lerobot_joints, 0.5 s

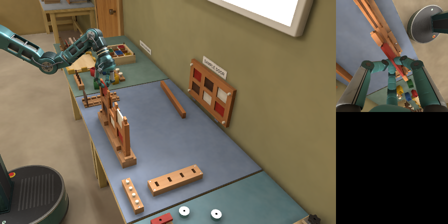R joints 14 48 81 -25 -99 -151, 594 -170 255, -7 2 -100, -59 81 5, 1, tips 0 -6 149, 12 7 152, -6 3 150. Torso joints 742. Base. Camera 473 -1402 939, 29 77 -57, 95 -32 4
{"j1.pos": 13.5, "j2.pos": 47.6, "j3.pos": 81.3, "j4.pos": -24.7, "j5.pos": -99.4, "j6.pos": -151.3, "grip.pos": 0, "thumb_x.pos": 0.0, "thumb_y.pos": -6.1, "thumb_z.pos": 148.9, "index_x.pos": 11.5, "index_y.pos": 6.7, "index_z.pos": 152.0, "middle_x.pos": -5.5, "middle_y.pos": 3.2, "middle_z.pos": 150.3, "t1.pos": 741.7, "forward.pos": 0.0, "left.pos": 0.0, "turn_left.pos": 0.0}

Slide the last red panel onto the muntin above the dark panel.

{"j1.pos": 13.5, "j2.pos": 45.1, "j3.pos": 79.6, "j4.pos": -24.5, "j5.pos": -95.5, "j6.pos": -149.5, "grip.pos": 17, "thumb_x.pos": 0.0, "thumb_y.pos": 12.7, "thumb_z.pos": 135.5, "index_x.pos": -21.0, "index_y.pos": -12.1, "index_z.pos": 124.7, "middle_x.pos": 21.6, "middle_y.pos": -12.3, "middle_z.pos": 125.4, "t1.pos": 741.7, "forward.pos": 0.0, "left.pos": 0.0, "turn_left.pos": 0.0}
